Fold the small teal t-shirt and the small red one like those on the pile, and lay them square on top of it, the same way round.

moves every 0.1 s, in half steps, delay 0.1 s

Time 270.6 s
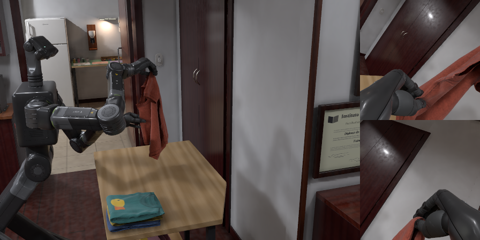C517 R466580704556561555551422535000t515541624i521552626m504548626r488546622l472548609e432605598 L452641710598518490487513402000t513458625i521449626m503450625r487453622l472451609e360679741

R508486481500502500500e494490481 L501472528526512505500
R508486481500502500500 L500472530526512505500
R511488479498502500500 L502470532524512505500
R511490479498502500500 L502470532524512505500
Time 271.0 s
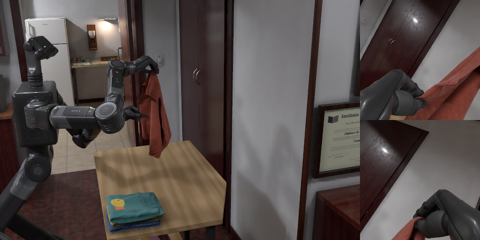C517 R468578700557562554552422534000t515541624i521552626m504548626r488546622l472548609e431603595 L452635715596524486479530407000t513458625i521449626m503450625r487453622l472451609e361676752

R511492479 L504468533524512505500e509472560
R511494479500504500500 L504468533524510505500e511468560
R513496477 L506464535526510503500
R513498477498502500500 L506462535526512505500
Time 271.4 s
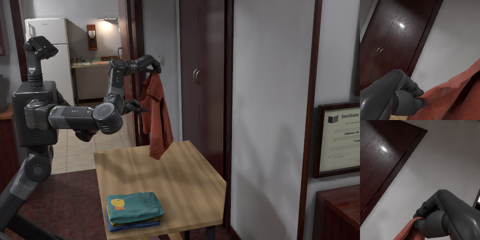C517 R471577695558562553553422534000t515541624i521552626m504548626r488546622l472548609e429603591 L453629722594531483470544415000t513458625i521449626m503450625r487453622l472451609e363669764

R513500477498502500500 L506460533524512505500
R513502477 L508460533524512505500
R511504479500502500500 L510460531526512505500
R512506481 L511458529526512505500
